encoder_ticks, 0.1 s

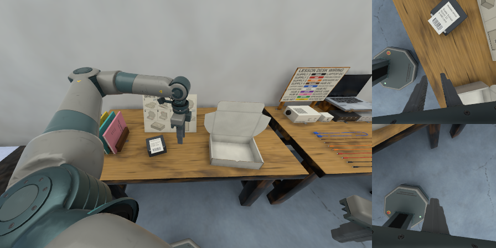R joints 115 60 -123 136 -89 74 -108, 427 -299 217, 0 0 -100, 1 -100 0, 0. L joints 99 60 -96 128 -85 89 -2, 470 293 258, -1 0 -100, 94 34 0, 34. Torso joints 773. Base. Head 33 40. Camera 128 44 708, 64 41 -65, 54 -84 0
3355,2728,650,3596,1030,2887,822,0,3177,2728,955,3507,1079,3059,2028,34,773,0,0,2048,2419,2504

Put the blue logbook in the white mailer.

3355,2728,650,3597,1030,2887,823,0,3183,2842,961,3509,1081,3083,2046,34,773,0,0,2048,2419,2504
